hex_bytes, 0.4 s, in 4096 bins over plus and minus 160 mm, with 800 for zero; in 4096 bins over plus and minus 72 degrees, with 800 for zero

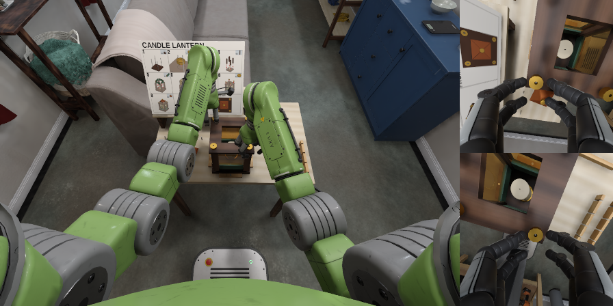R 78 629 379, 0 100 0, 94 0 33, 31, tips 19 -24 147, 18 23 147, -18 23 147, -18 -23 147. L -74 628 526, 1 100 0, 14 0 -99, 31, tips 18 24 147, 18 -23 147, -18 -23 146, -18 23 147. Base. Camera 1645, 0 87 50, 100 0 0

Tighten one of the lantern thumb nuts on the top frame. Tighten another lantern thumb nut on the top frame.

80B8528388037FC5BFC0D80080080080080080080080080080080080080984F82A8038015BAC15800800800800800800800800800800800800800800800
